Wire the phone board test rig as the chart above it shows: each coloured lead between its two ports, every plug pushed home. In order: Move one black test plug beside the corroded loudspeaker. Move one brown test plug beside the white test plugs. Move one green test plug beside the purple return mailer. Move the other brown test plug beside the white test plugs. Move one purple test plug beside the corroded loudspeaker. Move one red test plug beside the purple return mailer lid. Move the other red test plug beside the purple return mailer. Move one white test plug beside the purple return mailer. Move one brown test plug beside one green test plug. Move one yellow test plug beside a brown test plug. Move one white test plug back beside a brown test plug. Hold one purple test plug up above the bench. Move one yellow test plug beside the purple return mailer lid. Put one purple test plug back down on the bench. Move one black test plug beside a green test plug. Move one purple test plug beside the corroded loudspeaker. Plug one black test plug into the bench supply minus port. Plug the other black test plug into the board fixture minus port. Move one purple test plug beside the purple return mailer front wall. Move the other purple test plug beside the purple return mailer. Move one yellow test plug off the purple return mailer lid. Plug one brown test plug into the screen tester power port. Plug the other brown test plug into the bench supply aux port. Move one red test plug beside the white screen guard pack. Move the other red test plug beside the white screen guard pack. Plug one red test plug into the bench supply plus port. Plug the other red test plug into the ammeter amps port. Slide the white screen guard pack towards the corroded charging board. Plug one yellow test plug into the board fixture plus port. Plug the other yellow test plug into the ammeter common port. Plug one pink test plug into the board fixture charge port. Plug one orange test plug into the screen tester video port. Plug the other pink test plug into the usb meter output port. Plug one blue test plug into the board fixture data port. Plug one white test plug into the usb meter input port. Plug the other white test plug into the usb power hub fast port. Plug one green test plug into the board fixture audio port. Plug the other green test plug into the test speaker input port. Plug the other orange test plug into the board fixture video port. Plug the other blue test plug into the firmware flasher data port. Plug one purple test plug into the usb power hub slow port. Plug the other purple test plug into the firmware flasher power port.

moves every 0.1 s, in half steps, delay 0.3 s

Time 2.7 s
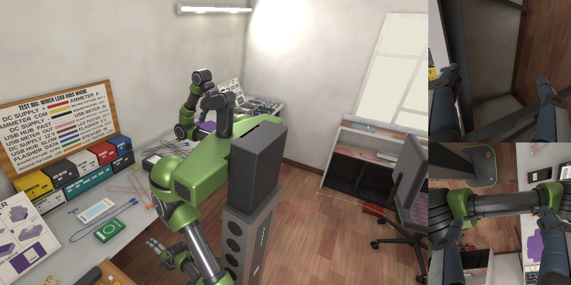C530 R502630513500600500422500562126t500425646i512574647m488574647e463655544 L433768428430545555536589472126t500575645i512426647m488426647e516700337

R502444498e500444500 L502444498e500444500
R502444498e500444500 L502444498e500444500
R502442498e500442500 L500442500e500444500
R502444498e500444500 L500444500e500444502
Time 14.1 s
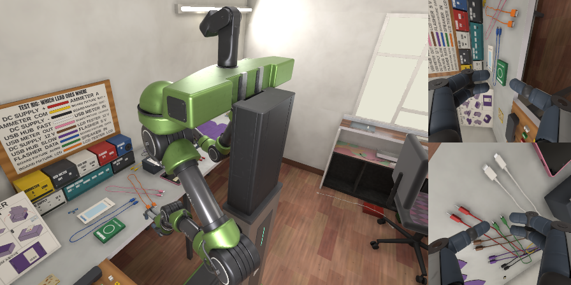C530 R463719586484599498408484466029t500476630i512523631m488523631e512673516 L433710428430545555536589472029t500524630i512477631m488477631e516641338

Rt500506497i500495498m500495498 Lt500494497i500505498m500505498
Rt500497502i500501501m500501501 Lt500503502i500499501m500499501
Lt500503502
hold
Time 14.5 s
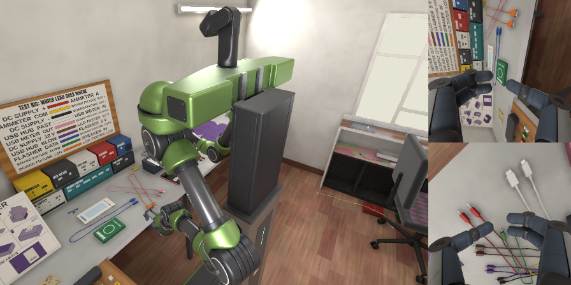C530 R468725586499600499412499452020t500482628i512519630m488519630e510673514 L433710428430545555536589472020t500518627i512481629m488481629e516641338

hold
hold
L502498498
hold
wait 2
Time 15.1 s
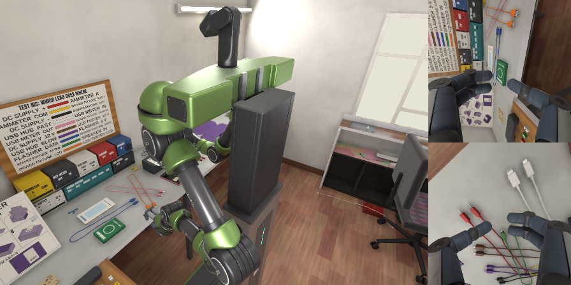C530 R468726586500600500412500452023t500479629i512520630m488520630e510673514 L433710428430545555536589472023t500521629i512481630m488481630e516641338

L502500498
B501495501
B503487502
B506476503
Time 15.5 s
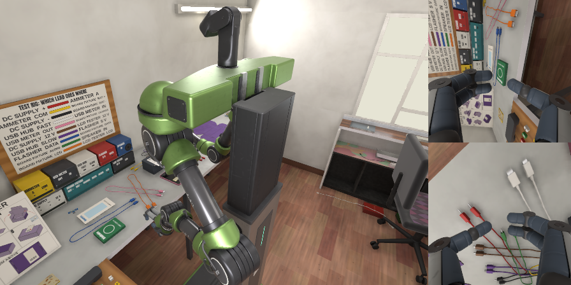C530 R468726586500600500412500452023t500479629i512520630m488520630e510673514 L433710428430545555536589472023t500521629i512481630m488481630e516640337

B508467503
B511458504
B513451506
B514444507
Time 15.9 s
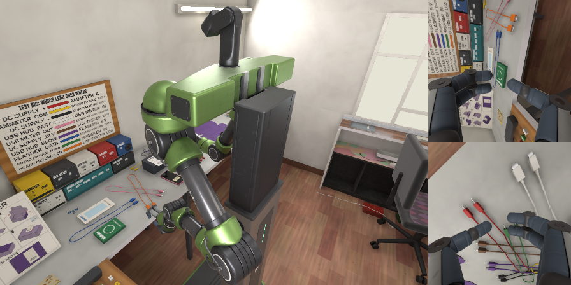C530 R469725589500600501413500452023t500479629i512520630m488520630e512673518 L435710431430545555536589473023t500521629i512481630m488481630e518640342

B515439507
B516436507
B517434508
B517432508
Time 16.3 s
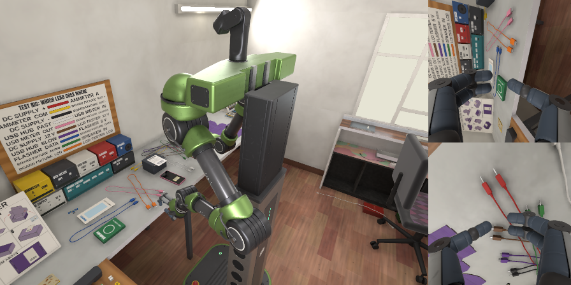C530 R476726611500600500413500450023t500479629i512520630m488520630e519673537 L445710452429545554536589473023t500521629i512481630m488481630e528640360

B517432508
B516434507
B515438507
B514443507
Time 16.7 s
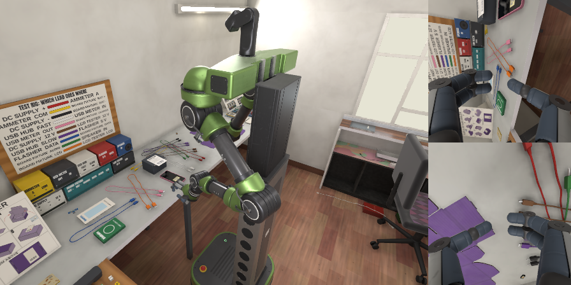C530 R483726637500600500415500448023t500479629i512520630m488520630e528673563 L456710477428545552537589474023t500521629i512481630m488481630e541640387

B513450506
B511457505
B509465504
B507474503
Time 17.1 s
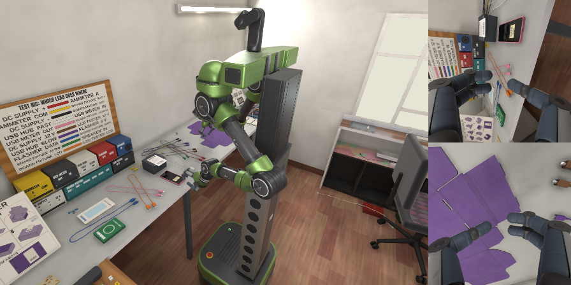C530 R490726661500600500416500446023t500479629i512520630m488520630e537673589 L466710500427545551537589474023t500521629i512481630m488481630e553640412

B504483502
hold
hold
hold
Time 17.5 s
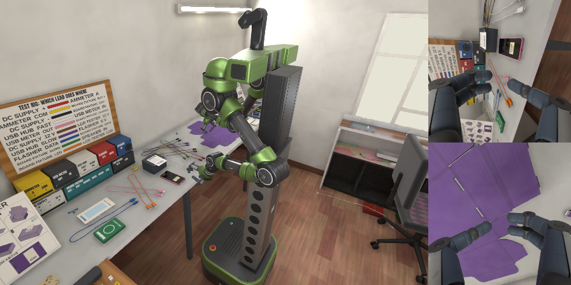C530 R493726673500600500416500445023t500479629i512520630m488520630e541673603 L471710513426545550538589475023t500521629i512481630m488481630e560640427

hold
hold
hold
hold
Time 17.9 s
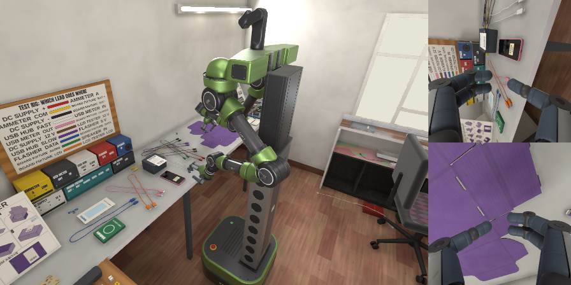C530 R493725673500600500416500445023t500479629i512520630m488520630e542673605 L472710512426545550538589475023t500521629i512481630m488481630e561640429

hold
hold
hold
R491496493500492500500
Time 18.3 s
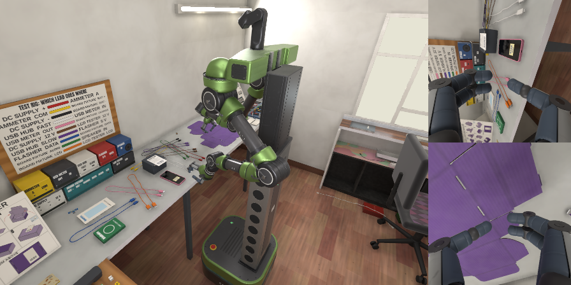C530 R493726674500600500416500445023t500479629i512520630m488520630e542673605 L472710513426545550538589475023t500521629i512481630m488481630e561640429

R477494487500480500500
R457490474500464500500
R438486466500450500500
R419482453500434500500
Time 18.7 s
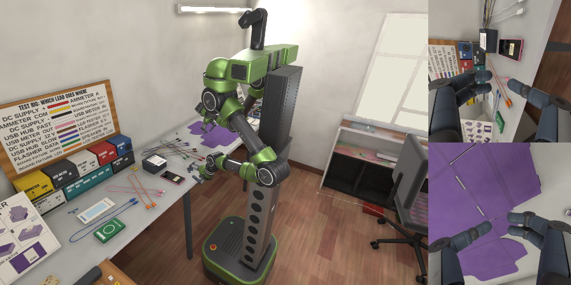C530 R493725673500600500417500444023t500479629i512520630m488520630e542673605 L471710513426545550538589475023t500521629i512481630m488481630e561640429

R406480448500424500500
R398478443500416500500
R395478442500414502500
R393478440500414502500
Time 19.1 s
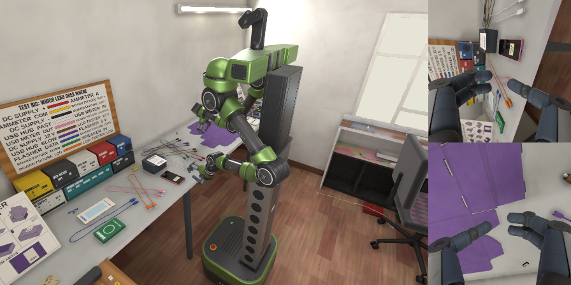C530 R482723668500600500437500422023t500479629i512520630m488520630e540673602 L472710513426545550538589475023t500521629i512481630m488481630e560640429

R393478440500414502500
R395476440502414502500
R395476442500414502500
R395478442500414502500
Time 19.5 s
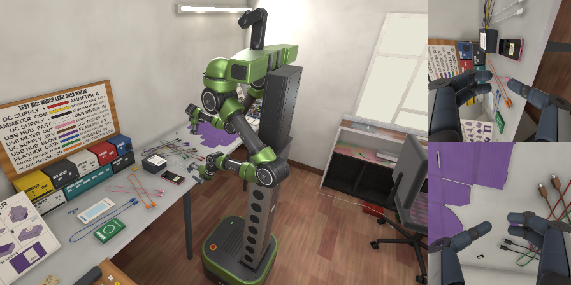C530 R465720658501600500480500402023t500479629i512520630m488520630e536673599 L471710513426545550538589475023t500521629i512481630m488481630e560640429

R395478442500412502500
R395478440500414502500
R397476442500416502500
R404478447500422502500
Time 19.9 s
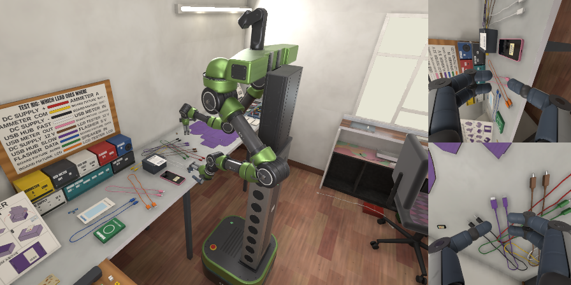C530 R447717649501600500528500404023t500479629i512520630m488520630e531671597 L471710513426545550538589475023t500521629i512481630m488481630e560640429

R417480455500432502500
R436486464500446502500
R455488474500462502500
R474492485500476502500
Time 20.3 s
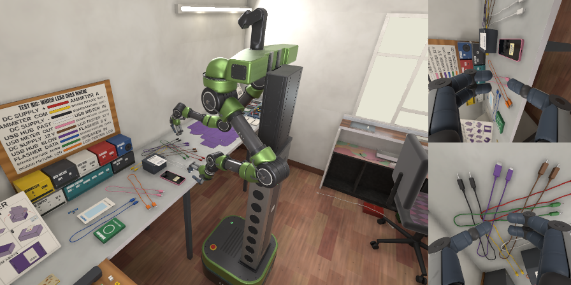C530 R431713639501600501568500427023t500479629i512520630m488520630e524667596 L471710513426545550538589475023t500521629i512481630m488481630e560640429

hold
R498498498498496502500
hold
R502498500
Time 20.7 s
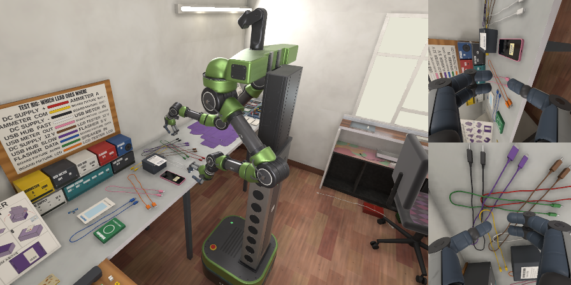C530 R423712635501600501583500444023t500479629i512520630m488520630e519664597 L471710513426545550538589475023t500521629i512481630m488481630e560640429

hold
hold
hold
hold
R504498501
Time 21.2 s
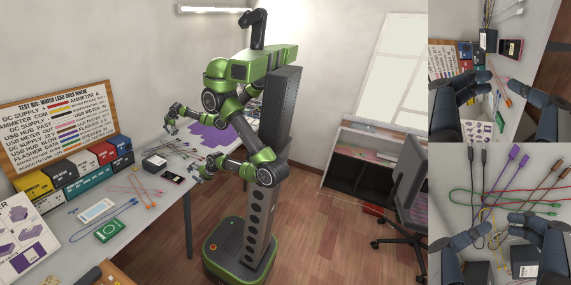C530 R423712635500600500583500444023t500479629i512520630m488520630e519664597 L471710513426545550538589475023t500521629i512481630m488481630e560640429

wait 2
R513500490500508500500
R525504477500520500500
R542512455500536500500
R558518439500550500500
R572524423502564500500
R584528410502576500500
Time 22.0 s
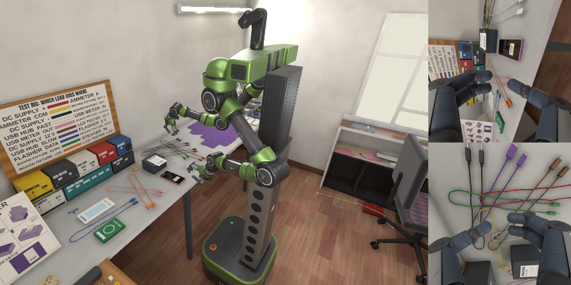C530 R424712634500600500581500441023t500479629i512520630m488520630e520665596 L471710513426545550538589475023t500521629i512481630m488481630e560640429

R591530403500582500500
R594530399500586500500
R596530399500586498500
R593530401500584498500
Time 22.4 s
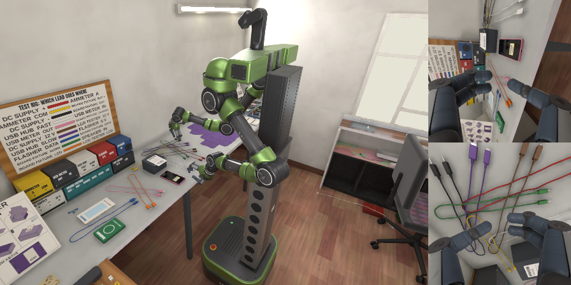C530 R435715623500600500558500419023t500479629i512520630m488520630e528671589 L471710513426545550538589475023t500521629i512481630m488481630e560640429

R586530408500578498500
R577526419500568498500
R559520437500554498500
R544514455498538498500
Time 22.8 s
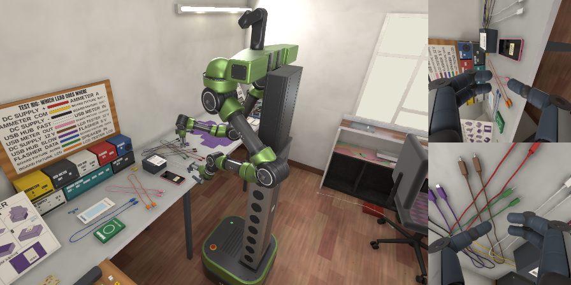C530 R449720606499600500514500401023t500479629i512520630m488520630e538676581 L471710513426545550538589475023t500521629i512481630m488481630e560640429

R526508473498524498500
hold
hold
hold
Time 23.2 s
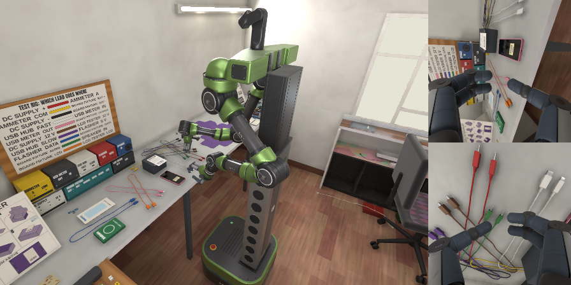C530 R460724595499600501481501402023t500479629i512520630m488520630e543677578 L472710513426545550538589475023t500521629i512481630m488481630e560640429

hold
hold
hold
hold
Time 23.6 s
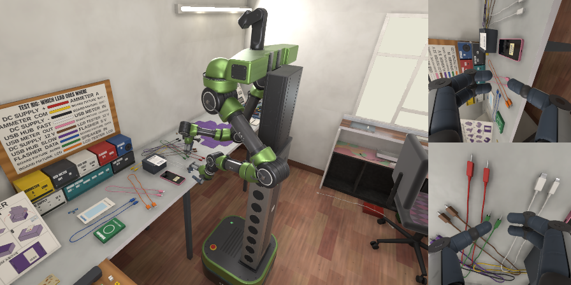C530 R461725593500600500476500403023t500479629i512520630m488520630e543677578 L471710513426545550538589475023t500521629i512481630m488481630e560640429

hold
R500498502 L502496500
R500486500e500486500 L502484500e503486504
R502470500e500468500 L502468500e503468504
R502450500e500452500 L502448500e504452502
R502434500e500446500 L502434502e502442500
R502434500e500444500 L502434502e502442500
R502436500e500444500 L502438500e500442500
